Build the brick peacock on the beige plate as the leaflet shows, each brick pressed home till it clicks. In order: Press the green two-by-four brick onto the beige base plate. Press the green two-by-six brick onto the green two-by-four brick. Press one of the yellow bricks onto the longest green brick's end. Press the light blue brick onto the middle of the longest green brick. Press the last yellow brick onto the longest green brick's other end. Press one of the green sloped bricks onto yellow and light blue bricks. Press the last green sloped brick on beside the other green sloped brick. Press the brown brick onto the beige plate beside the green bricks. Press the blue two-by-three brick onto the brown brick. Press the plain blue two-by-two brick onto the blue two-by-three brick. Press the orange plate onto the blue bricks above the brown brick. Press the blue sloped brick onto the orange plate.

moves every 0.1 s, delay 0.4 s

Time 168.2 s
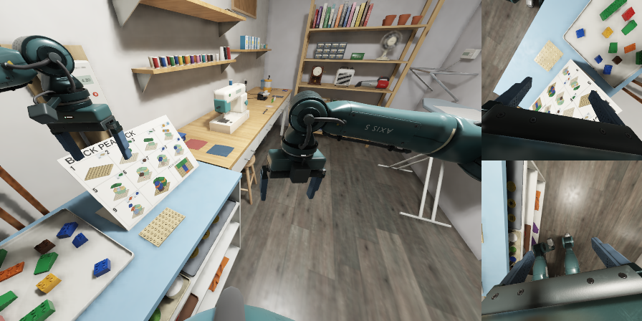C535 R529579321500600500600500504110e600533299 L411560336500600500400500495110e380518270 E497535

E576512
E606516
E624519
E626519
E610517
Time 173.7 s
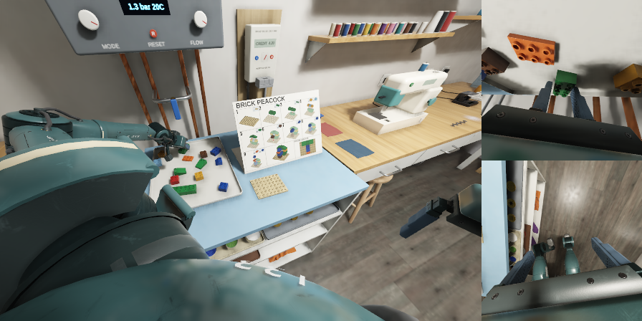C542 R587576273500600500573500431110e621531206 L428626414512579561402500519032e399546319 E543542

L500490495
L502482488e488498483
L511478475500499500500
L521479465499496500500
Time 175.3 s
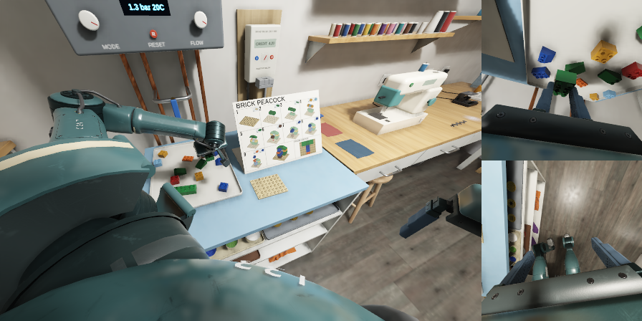C542 R587576273500600500573500431110e621531206 L466610381467578553415500447030e412541332 E543542

L547502483500468499500
L547503483500468499500e560501503
L545505484500469500500e558501499
L546505487500469499500e554506496
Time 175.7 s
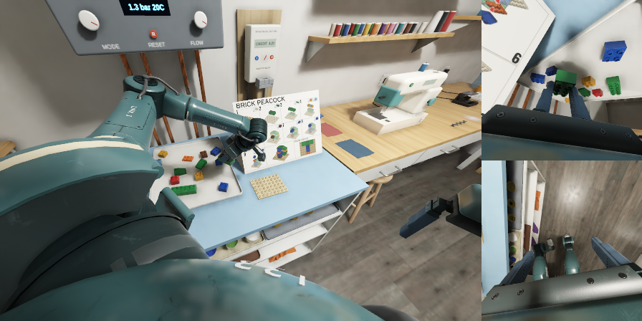C542 R587576273500600500573500431110e621531206 L486609373447578532448500414030e442538347 E543542

L545510487500469499500e549512491
L542514488500470500500e548518488
L533518491500479500500e538519488
L522520494500490499500e525516490
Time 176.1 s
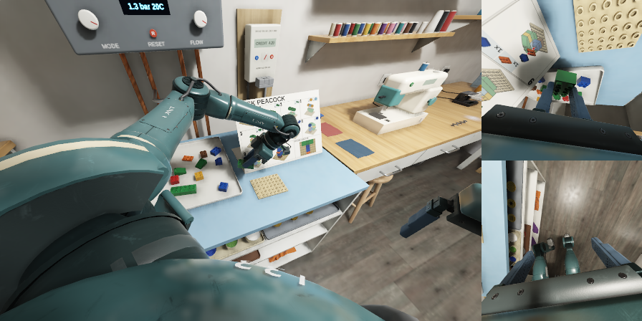C542 R587576273500600500573500431110e620531206 L506610366438578504493500400030e468540349 E543542

L510516498501497499500
L503511500
L500506501
hold
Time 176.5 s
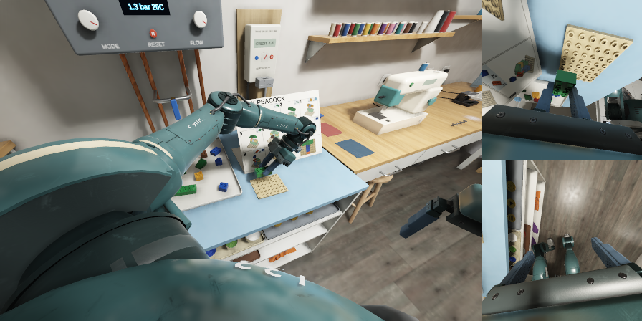C542 R587576273500600500573500431110e620530206 L521616361440578482529500404030e488546345 E543542

hold
hold
hold
hold
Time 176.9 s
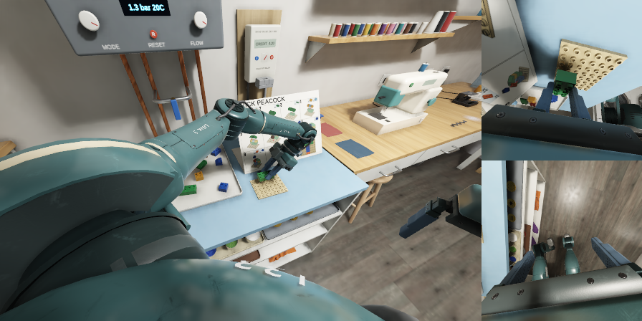C542 R587576273500600500573500431110e621531206 L523621361441579482530500405030e492550343 E543542

hold
L501503501
L502507502500499500500
L502508502
L501506502
L501504500
L500504500
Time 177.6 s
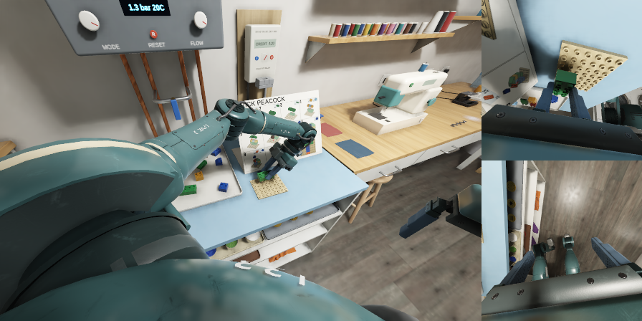C542 R587576273500600500573500431110e621531206 L524622361441579482530500405030e492550343 E543542

L499503500
L498504500
L498508499
L498512499
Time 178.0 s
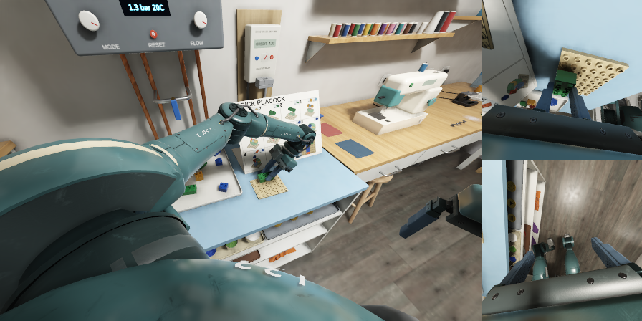C542 R587576273500600500573500431110e621531206 L524624362441579481531500405030e494552342 E543542

L497514499
L497514499
L498510499
L500506500
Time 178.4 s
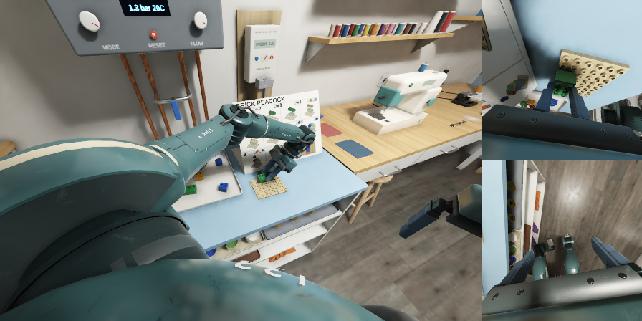C542 R587576273500600501573500431110e621531206 L524625362441578481531501405030e494553342 E543542

hold
L500505500
hold
hold
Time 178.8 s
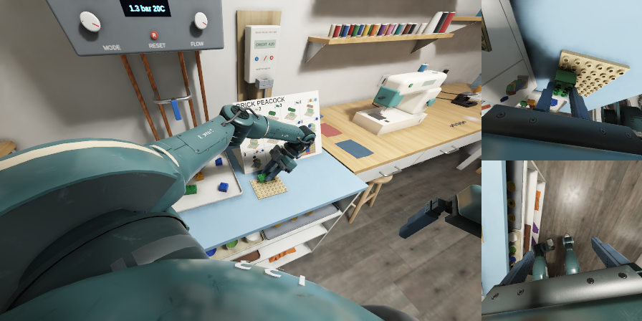C542 R587577273500600501573500431110e621531206 L524625362441578481531501405030e495553341 E543542

L500505500500500499512
hold
hold
hold
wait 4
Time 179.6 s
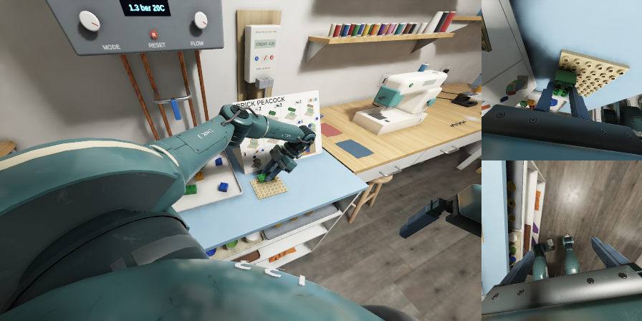C542 R587576273500600501573500431110e621531206 L524625362441578481531501405030e495553341 E543542

L500498500
L501495500
L501494500
hold
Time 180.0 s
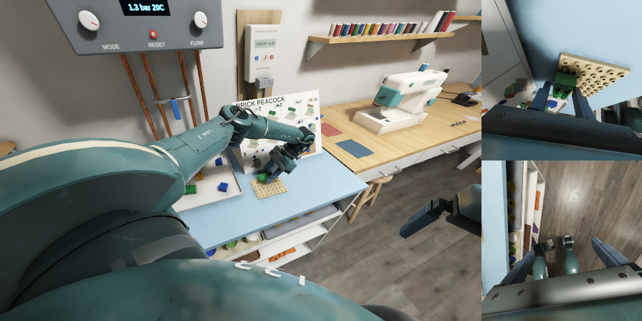C542 R587576273500600500573500431110e621531206 L524626362441579481531500405042e494553341 E543542

L500501500
L500501500500500500460
L500501500500500500460
L500500500500500500460
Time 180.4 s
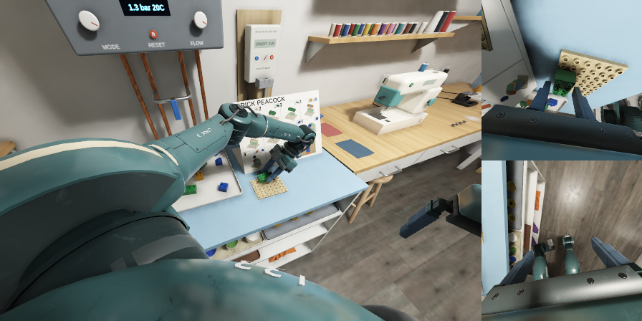C542 R587576273500600500573500431110e621531206 L524624362442579481531500405042e494553341 E543542

hold
L500500500
L500497500
L500494500
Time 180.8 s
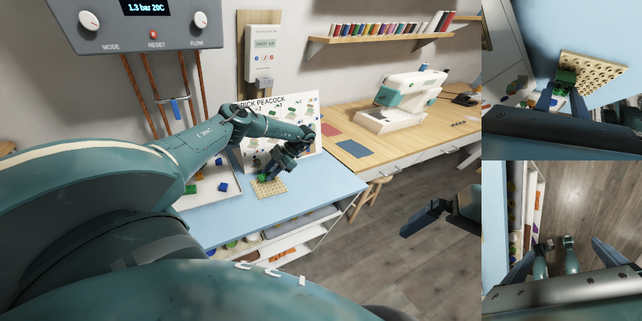C542 R587576273500600500573500431110e621531206 L524624362442579481531500405031e494553341 E543542

L500494500
hold
hold
hold
hold
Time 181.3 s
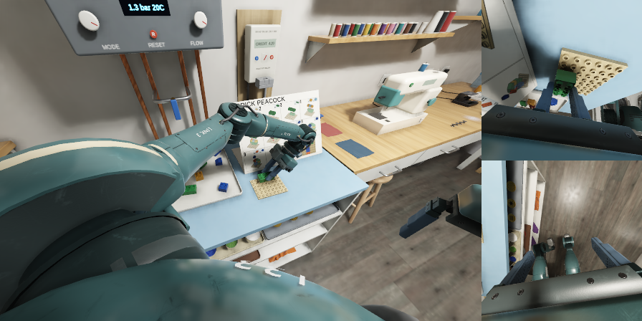C542 R587576273500600500573500431110e621531206 L524623362442579481531500405030e494552342 E543542

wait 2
L499504500
L499507499
L499507499
L499505500
L498507500
L497512500
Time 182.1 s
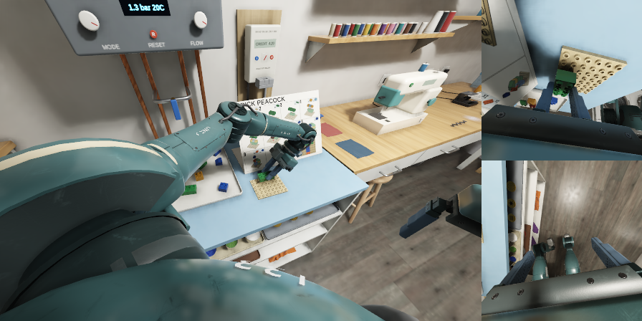C542 R587576273500600500573500431110e621531206 L524623362442579481531500405030e493552342 E543542

L497514499
hold
L498507500
L500503500
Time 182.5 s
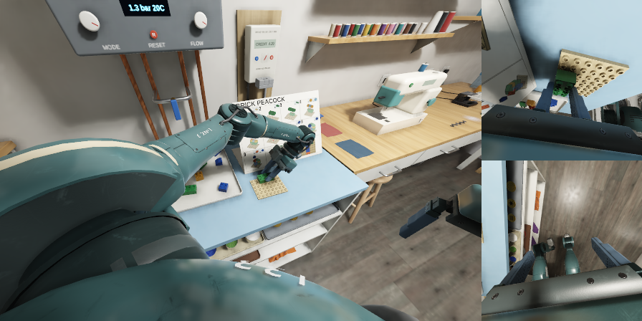C542 R587576273500600501573500431110e621531206 L524625362442579481531500405030e494553342 E543542

L500502500
hold
hold
L500502500500500500516
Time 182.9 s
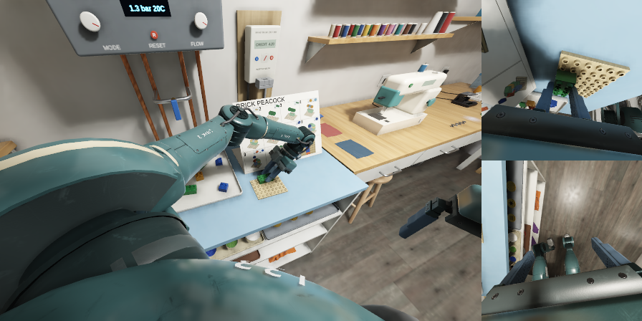C542 R587576273500600501573500431110e621531207 L524626362441579481531500405030e494553342 E543542

hold
hold
hold
hold
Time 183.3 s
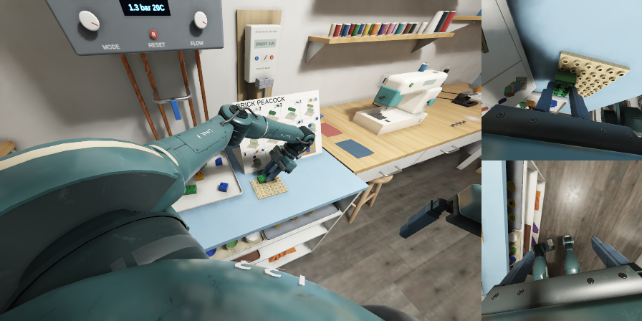C542 R587576273500600500573500431110e621531206 L524625362441579481531500405030e494553341 E543542

hold
L498494500
L496484500
L486480498500501498500
L471485495501502494500
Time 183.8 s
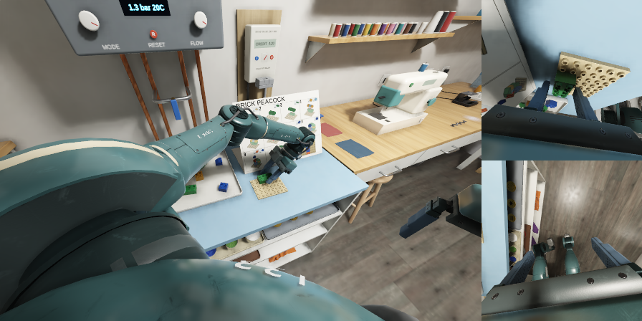C542 R587576273500600500573500431110e621531206 L524626362441579482531500405046e494553341 E543542

L459490493503502491500
L452494491503502489500
L450496491503503488500
L448497490503503488500
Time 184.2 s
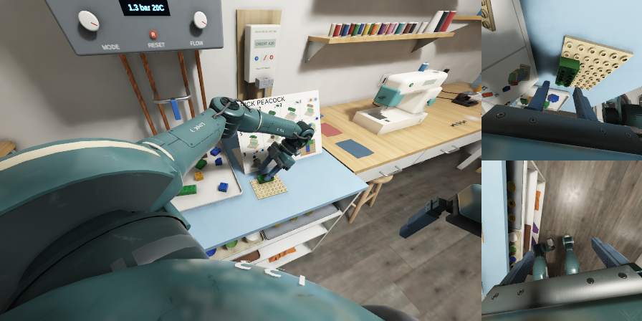C542 R587576273500600500573500431110e620531206 L520620361443580482530500404046e489549344 E543542

L449498490503503488500
L449499490503503488500
L449500490502504488500
L449500490502504488500
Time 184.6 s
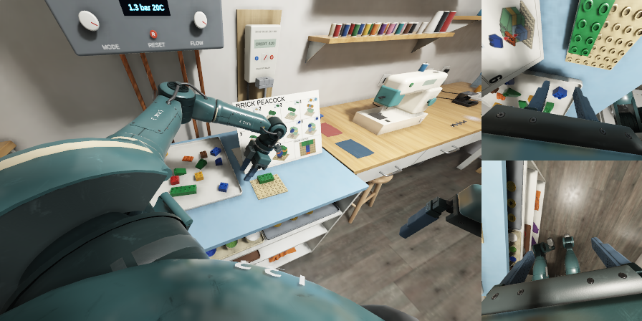C542 R587576273500600500573500431110e621531206 L500618357456589489526500403046e459542350 E543542

L448501490503503488500
L448502490502503487500
L449503490502503488500e444509438
L452504491502503489500
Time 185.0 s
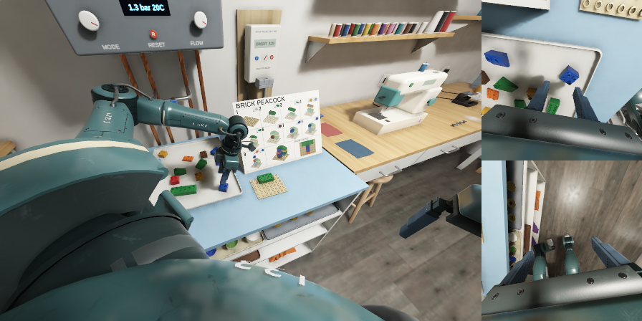C542 R587576273500600500573500431110e621531206 L478617353473596494521500402046e427541342 E543542

L457505492501502490500
L466507494501501494500
L478508496501501497500
L490506498
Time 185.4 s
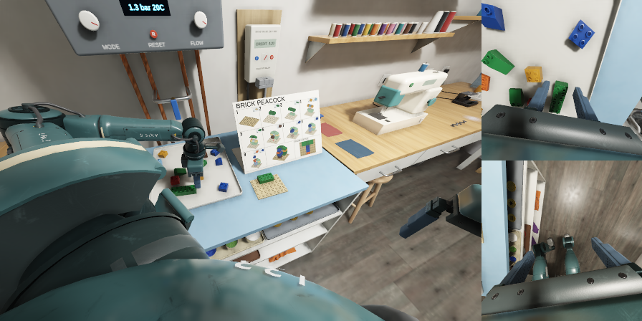C542 R587576273500600500573500431110e621531206 L457618349491600499516500401046e400544319 E543542

L497503500
hold
hold
L500510500499499500500
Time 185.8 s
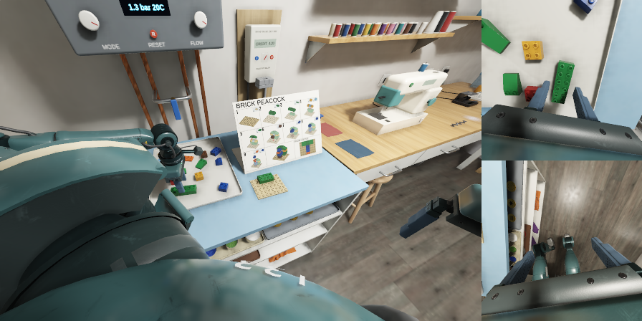C542 R587576273500600500573500431110e621531206 L444621346500600501514501401046e389545300 E543542

L500519499500498500500e503502506
L500520500500498500500e503504506
L500514500e502503504
L500507500e501498503
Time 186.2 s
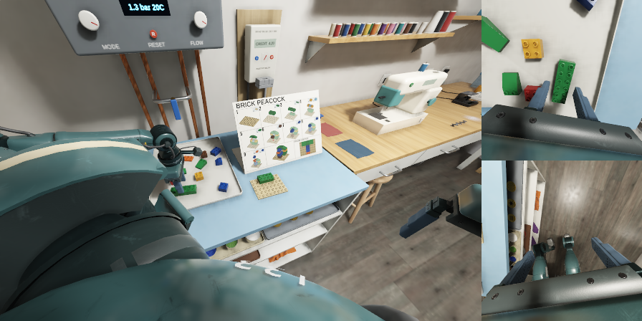C542 R587576273500600500573500431110e621531206 L444621347500600501514501401046e389545300 E543542

Le500500500
hold
L500500500500500500460
L500500500500500500460
